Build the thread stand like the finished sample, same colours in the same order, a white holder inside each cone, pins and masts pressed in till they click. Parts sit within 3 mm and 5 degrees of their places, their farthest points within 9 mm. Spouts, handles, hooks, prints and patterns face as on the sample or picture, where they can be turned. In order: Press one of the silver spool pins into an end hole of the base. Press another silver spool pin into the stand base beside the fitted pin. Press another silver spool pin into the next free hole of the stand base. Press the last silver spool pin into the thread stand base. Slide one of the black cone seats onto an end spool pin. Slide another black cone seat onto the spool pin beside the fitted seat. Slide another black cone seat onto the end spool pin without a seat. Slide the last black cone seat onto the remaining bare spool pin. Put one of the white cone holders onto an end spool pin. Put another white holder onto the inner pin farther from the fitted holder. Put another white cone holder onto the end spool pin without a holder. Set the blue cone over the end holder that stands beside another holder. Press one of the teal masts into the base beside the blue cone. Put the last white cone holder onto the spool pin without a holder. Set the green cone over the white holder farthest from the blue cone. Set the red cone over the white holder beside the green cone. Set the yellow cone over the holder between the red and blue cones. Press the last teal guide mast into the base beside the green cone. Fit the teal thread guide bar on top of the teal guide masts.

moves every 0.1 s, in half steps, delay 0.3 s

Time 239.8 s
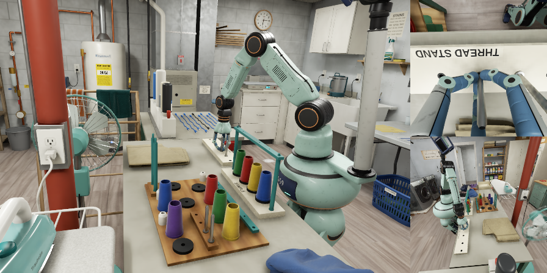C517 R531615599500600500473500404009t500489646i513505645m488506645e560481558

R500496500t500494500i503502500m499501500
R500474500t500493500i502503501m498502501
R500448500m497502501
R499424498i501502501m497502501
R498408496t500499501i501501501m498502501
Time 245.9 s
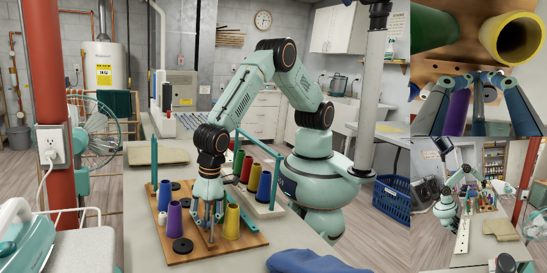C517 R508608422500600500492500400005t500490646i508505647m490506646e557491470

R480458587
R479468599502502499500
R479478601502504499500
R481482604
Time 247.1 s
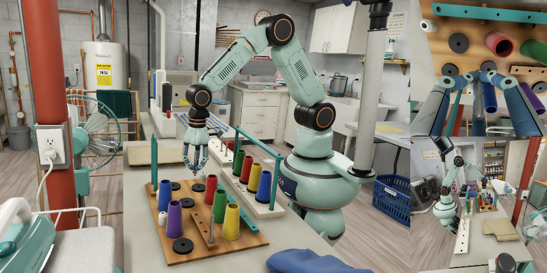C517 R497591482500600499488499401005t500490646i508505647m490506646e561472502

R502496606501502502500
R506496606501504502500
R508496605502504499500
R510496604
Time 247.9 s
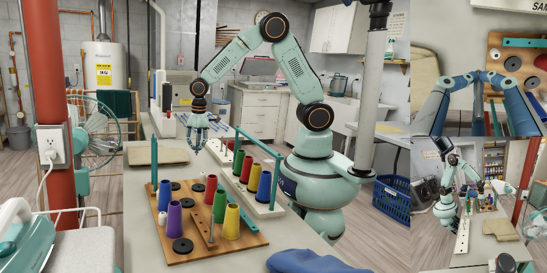C517 R498589530500600499483499401005t500490646i508505647m490506646e563468520

R521496605501502502500
R525496603502504499500
R529496602
R530498601502502499500
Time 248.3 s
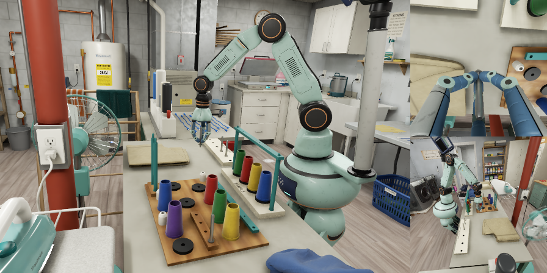C517 R503588553499600499482499402005t500490646i508505647m490506646e564468528

R530500601502502499500
R535504601502504499500
R536506598
R538510597500502500500
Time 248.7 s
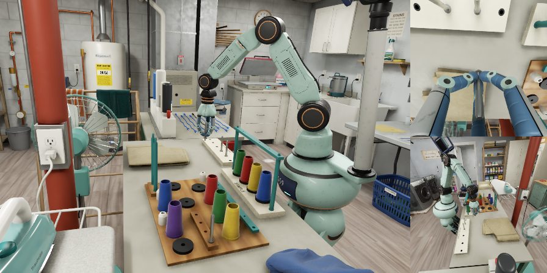C517 R510588579500600500479500402005t500490646i508505647m490506646e565470538

R539516596500504500500
R543526595
R542536588503502501500
R534548572
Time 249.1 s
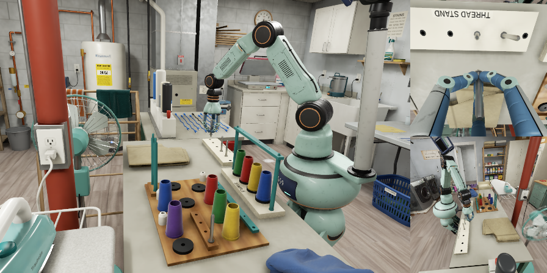C517 R519591601500600499477499403005t500490646i508505647m490506646e565473549

R525556552502502499500
R515556531
R506546513
R502526504
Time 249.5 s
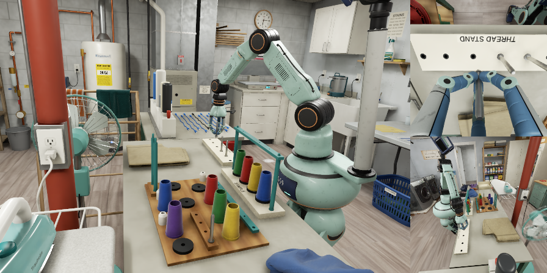C517 R525600615500600499476499403005t500490646i508505647m490506646e564480561

R500508500
hold
hold
R499508498
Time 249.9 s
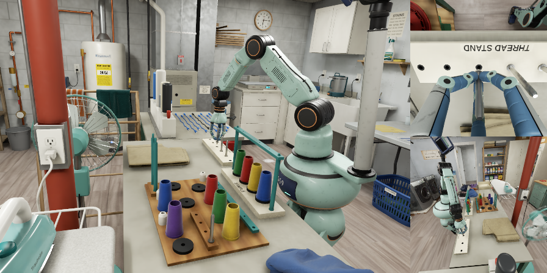C517 R526607616500600500475500403005t500490646i508505647m490506646e562484564

R501516497
R501516497
R502512499
R500512500
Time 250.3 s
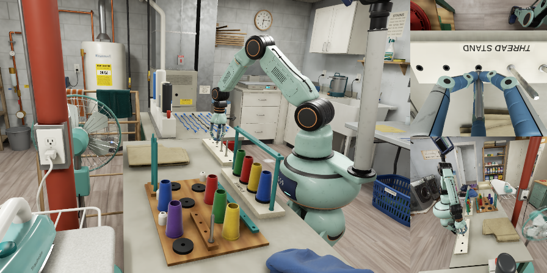C517 R526609616500600500475500403005t500490646i508505647m490506646e561485565

R500512500
hold
hold
hold
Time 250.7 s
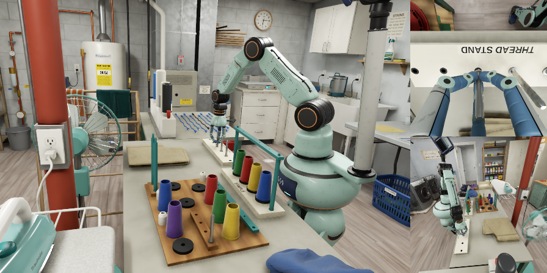C517 R526611616500600500475500403005t500490646i508505647m490506646e561486566

R500508500
R500514500
R500516500
R500516500
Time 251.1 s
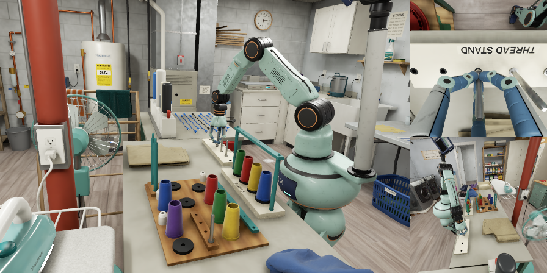C517 R526612616500600500475500403004t500490646i508505647m490505646e560486566

R500520500
R500522500
R500524500
R500524500
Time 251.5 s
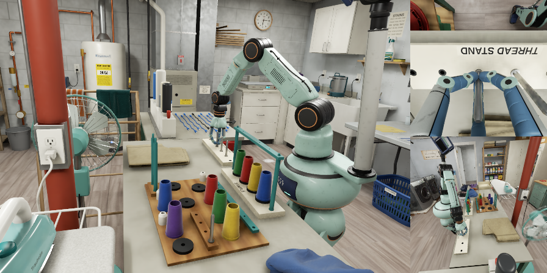C517 R526613616500600500475500403004t500490646i508505646m490505646e560487566

R500526500
R500524500
R500522500
hold
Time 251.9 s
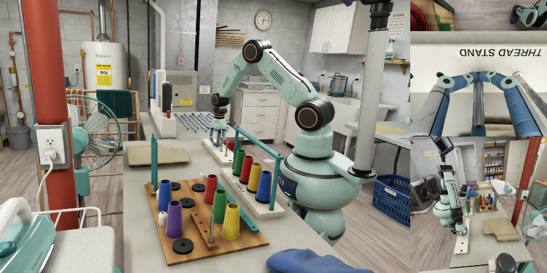C517 R526616616500600500475500403004t500491646i508504646m490505646e559489567

hold
R500508500
R499498498t500507497i491495496m509495496
R499496498500502500500t500502499i497498498m503498498
R500498500500506500500t500499500i501500500m499500500
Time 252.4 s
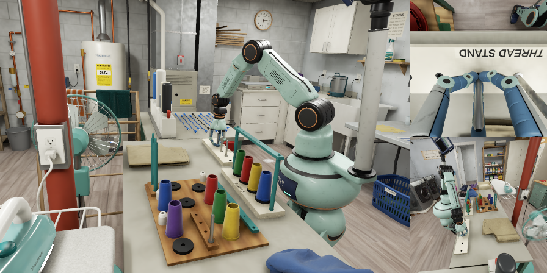C517 R526616616500600500475500403004t500490646i508504646m490505645e559489567

Rt500497499i502502499m498502499
Rt500498499
hold
hold
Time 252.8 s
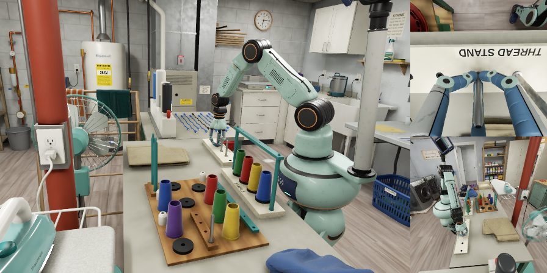C517 R526615616500600500473500404008t500488647i510504646m488506646e559488567

R500474500t500496501i505503501m497501501
R500444500t500495501m497502501
R502418499
R501404497
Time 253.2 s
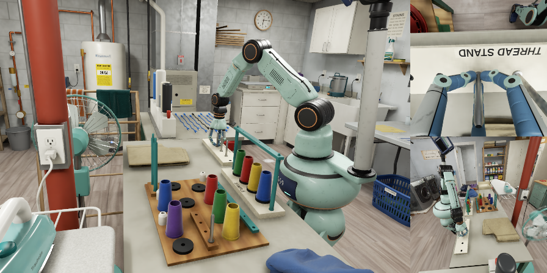C517 R526613616500600500473500404012t500486646i512506645m487507645e560487566

R498400487
R499404474t500497500i502502500m498501501
R496422451
R494440427t500498500
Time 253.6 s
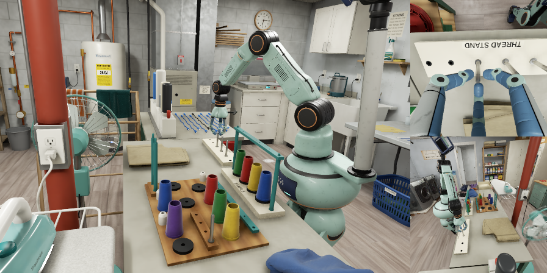C517 R526590614500600500473500404020t500482647i516509646m485509646e567477558

R491458407m499501500
R492474395
R492488391
R490498392
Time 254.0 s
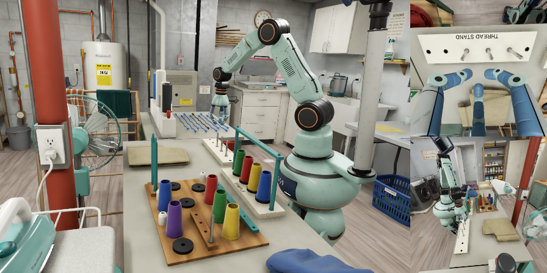C517 R525579600500600501473500404024t500479647i517510646m483510647e573467545

R490502392
R490502392498498501500
R492504391
R492504391
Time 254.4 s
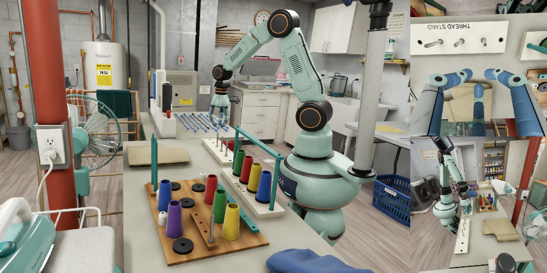C517 R523577575500600501473501404025t500479647i517510646m483510647e578461532

R490502392
R490502392
R491504389
R490504392
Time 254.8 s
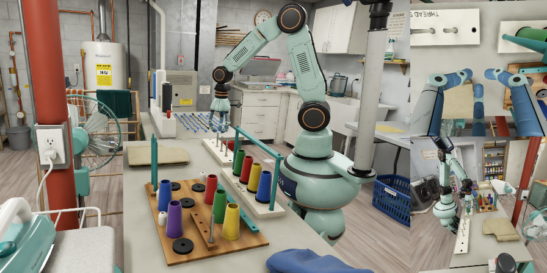C517 R521578551500600501473501404025t500479647i517510646m483510647e582459523

R490502392
R489502390499498498500
R489502390
R488502391498500501500
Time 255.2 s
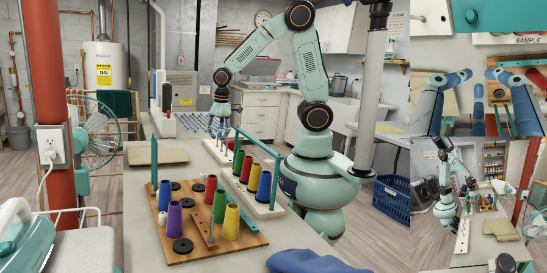C517 R520578523500600501474501404025t500479647i517510646m483510647e585458517

R489502388
R489504388
R488504391
R489504388497498499500
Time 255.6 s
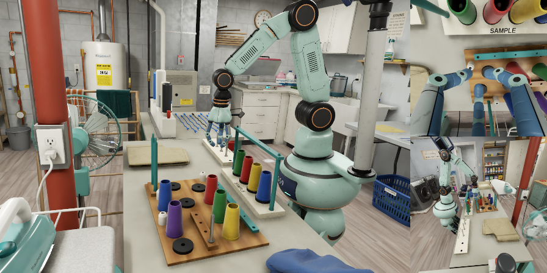C517 R518579499500600501474501403025t500479647i517510646m483510647e583458512

R489502388
R488502391
R489504390
R489504388
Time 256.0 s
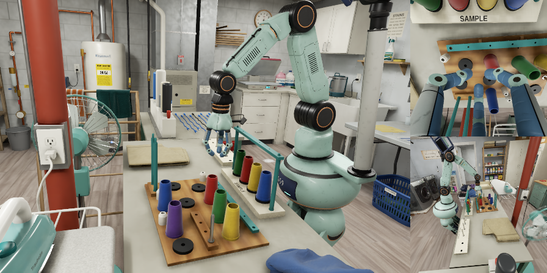C517 R516579474500600501475501403025t500479647i517510646m483510647e578461504

R489504388
R489506390498500501500
R489508390
R489510388
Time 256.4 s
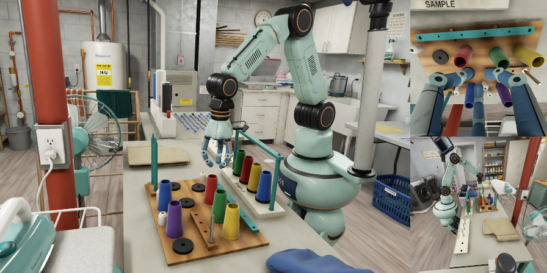C517 R515580453500600501475501403025t500479647i517510646m483510647e572467494

R489512390
R489516394
R491522407498498501500
R493526426
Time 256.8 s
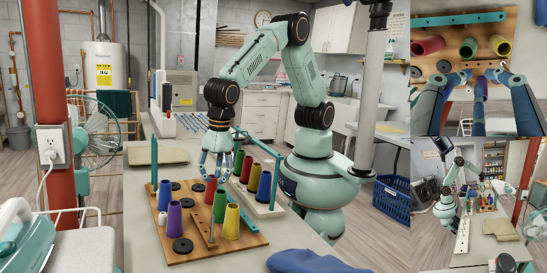C517 R513582428500600501475501403025t500479647i517510646m483510647e567475481

R495532453
R499534479
R499522494
hold
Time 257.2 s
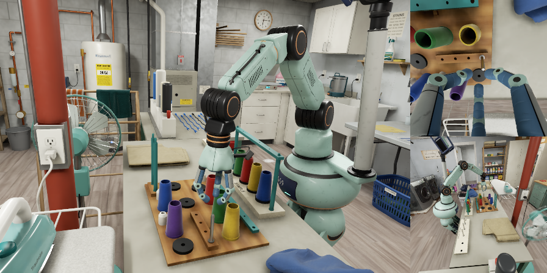C517 R512589411500600500476500403025t500479647i517510646m483510647e563485470

hold
hold
hold
R500528500
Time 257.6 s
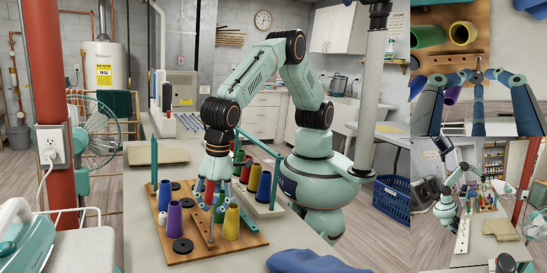C517 R512591411500600500476500403025t500479647i517510646m483510647e562487469

R500556500
R497576499
R499582498t500505500i496498500m504497500
R500572500
R501552502t500505500i496497500m504497500
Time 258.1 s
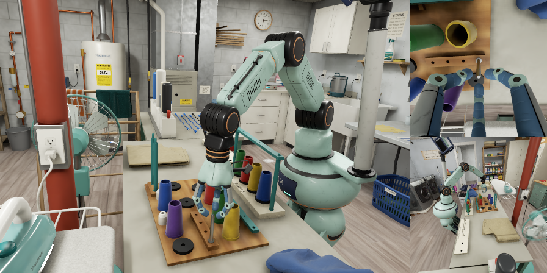C517 R511601411500600500476500403025t500479647i517510646m483510647e560491466

R501526502t500505500i496497500m505497500
R500508500t500505500i496497500m505497500
Rt500505500i496498500m505497500
Rt500505500i496498500m505497500
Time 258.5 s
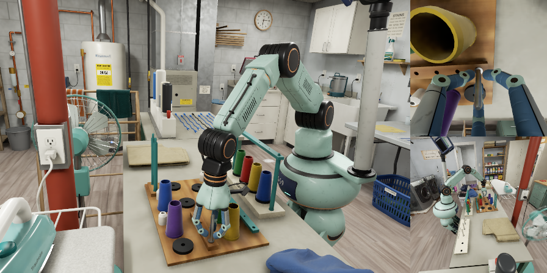C517 R511613411500600500476500403013t500486647i513508646m487507647e557497463

Rt500502499i498499499m503499498
Rt500505497i493496496m507496495
R500496500t500508495i489493493m512493492
R500476500t500509495i488493492m513493492
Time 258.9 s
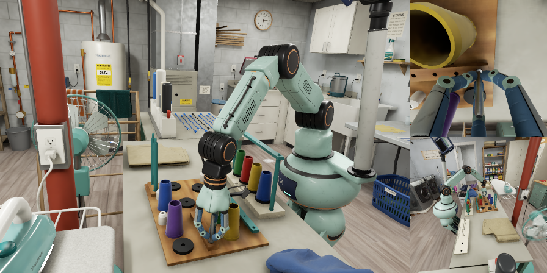C517 R511613411500600500476500403007t500489647i511506647m490506648e557497463

R498454505
R493442523m512493493
R488444544
R477450568
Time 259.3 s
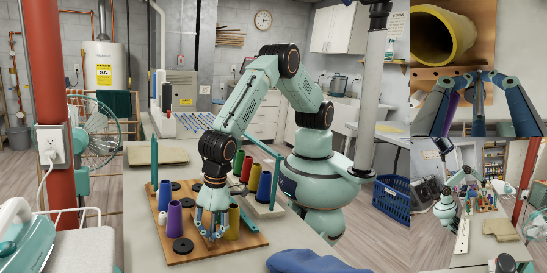C517 R511609411500600500476500403005t500490646i510506646m491505646e558494465

R472458591
R472470600
R473478601
R476484602
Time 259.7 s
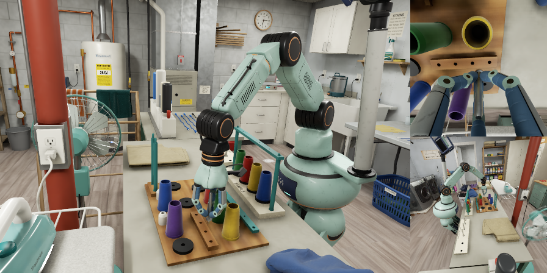C517 R507598423500600500476499403005t500490646i510506646m491505646e560484475

R477486604
R477488606
R480492607
R482494606
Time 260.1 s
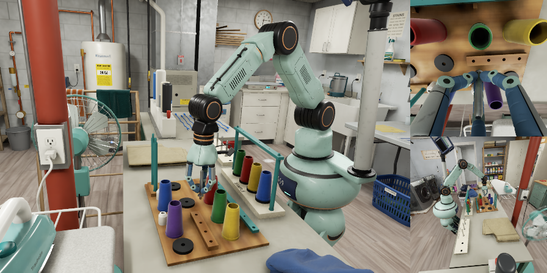C517 R501593445500600499476499403005t500490646i510506646m491505646e559478487

R485496607
R488496610
R489496607
R490496609
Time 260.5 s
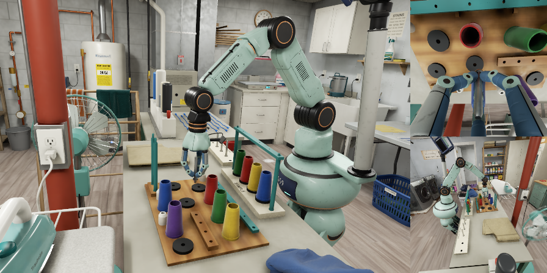C517 R497591469500600499476499403005t500490646i510506646m491505646e560474498

R492496608
R496496608
R500496606
R501496608
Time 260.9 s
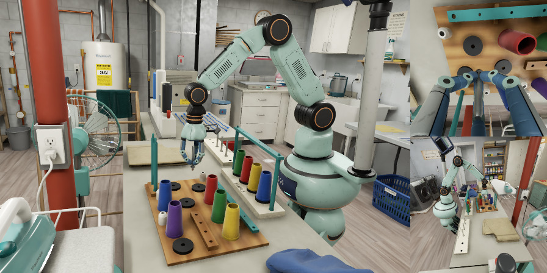C517 R494590497500600499476499403005t500490646i510506646m491505646e560471507

R503496609
R505496608
R506496606
R510496608
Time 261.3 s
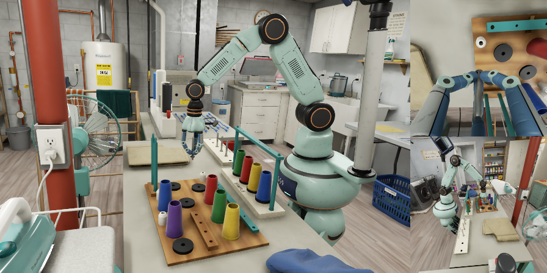C517 R494590518500600499476499403005t500490646i510506646m491505646e560470517

R511496608
R513496607
R516496608
R520496606
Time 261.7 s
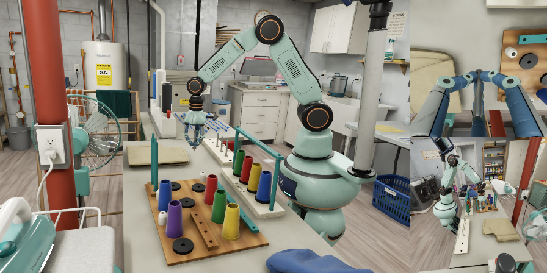C517 R495589545500600499476499403005t500490646i510506646m491505646e560470526

R521496605
R523496604
R525496603
R527498607
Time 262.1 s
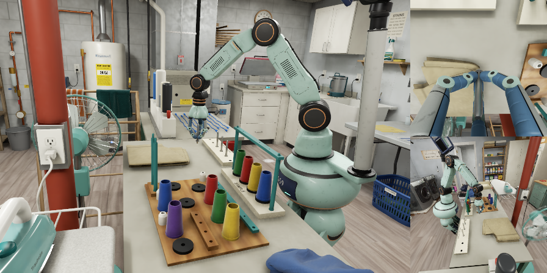C517 R499588566500600500476500403005t500490646i510506646m491505646e560472535

R529500603
R531502603
R533506602
R536512603
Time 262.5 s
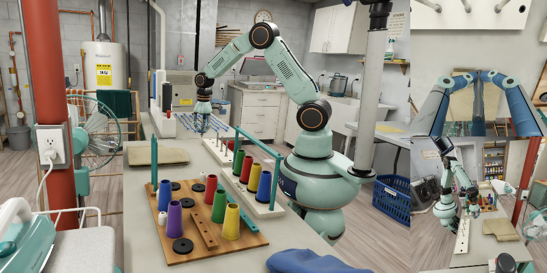C517 R505587592500600500476500403005t500490646i510506646m491505646e561475546

R536516598
R537526595
R538536593
R533548578
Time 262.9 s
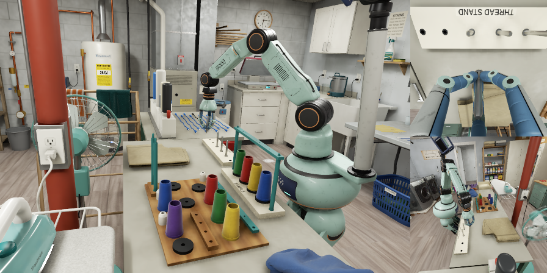C517 R512589612500600500476500403005t500490646i510506646m491505646e561481559

R526558559
R515558531
R506548513
R502526504
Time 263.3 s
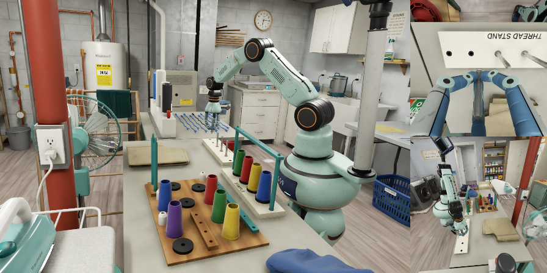C517 R519598631500600500476500403005t500490646i510506646m491505646e561490571

hold
hold
Rt500509495i490493494m512494493
R499502498
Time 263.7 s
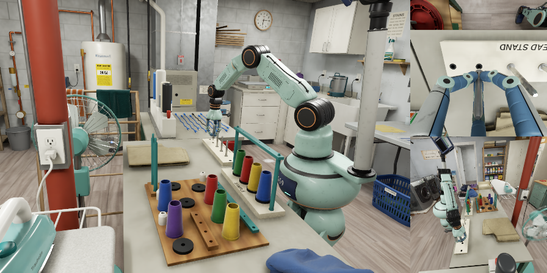C517 R521607634500600500476500403005t500490646i510506646m491505646e560494574

R500508500
R498514501
R498516501
R500514500
